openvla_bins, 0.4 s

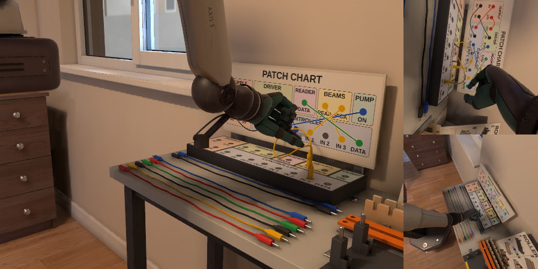R 193 10 780, 83 55 13, 9 -36 93, 5, tips 15 32 124, 16 61 126, 7 42 71, -10 42 64, -21 38 57. Base. Camera 332, 1 -97 -25

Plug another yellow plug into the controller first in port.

106 158 89 141 175 143 13 128 128 128 128 128 128 128 128 128 128 127 129 128 128 130 128 128 128
